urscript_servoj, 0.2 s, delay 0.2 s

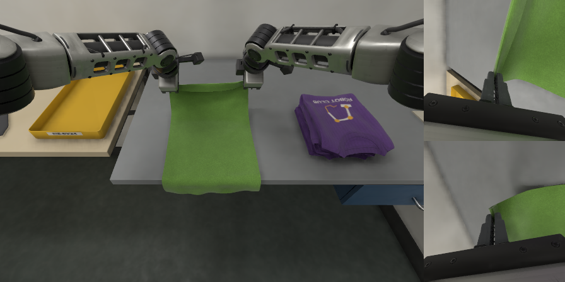R joints 90 13 -109 54 72 -49 143, 695 -111 938, 59 0 -81, -81 0 -59, 4. L joints 88 14 -108 55 70 -49 -36, 693 119 926, 59 0 -81, -81 0 -59, 4. Torso joints 432. Base. Head 0 49. Camera 118 0 1302, 66 0 -75, 0 -100 0
servoj([1.5691, 0.2307, -1.8993, 0.9368, 1.2635, -0.8600, 2.4974]) # right
rq_move(246) # right
servoj([1.5436, 0.2525, -1.8868, 0.9545, 1.2216, -0.8523, -0.6243]) # left
rq_move(246) # left
set_torso([0.432])
set_base([0.000, 0.000, 0.0000])
set_head([0.0007, 0.8504])

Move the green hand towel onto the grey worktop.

servoj([1.5983, 0.2845, -1.8742, 1.0565, 1.3859, -1.0123, 2.4588]) # right
rq_move(255) # right
servoj([1.5681, 0.2936, -1.8619, 1.0423, 1.3564, -0.9964, -0.6866]) # left
rq_move(255) # left
set_head([-0.0012, 0.8486])
